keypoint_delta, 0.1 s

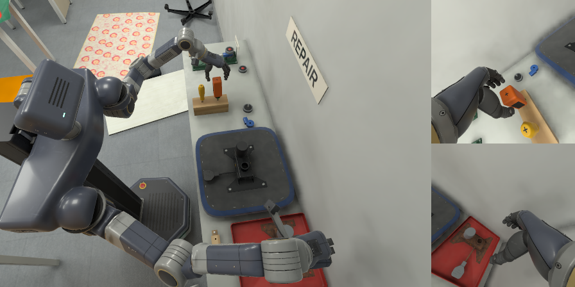R 215 678 63, 0 100 0, 97 0 24, 88, tips 15 -5 124, 20 98 126, 4 98 125, -13 99 122, -28 99 105. L -9 806 814, 5 100 -5, -99 4 -9, 66, tips 15 -6 125, 21 -87 126, 4 -87 126, -12 -88 122, -27 -86 110. Base. Camera 1039, -2 87 49, 100 2 0

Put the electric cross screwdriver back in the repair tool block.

R500500500496500499505500501t500500500m500500501r500500500l500500501 L496461499494500500506500501t500507500i500494500m500493500r500493500l499491497
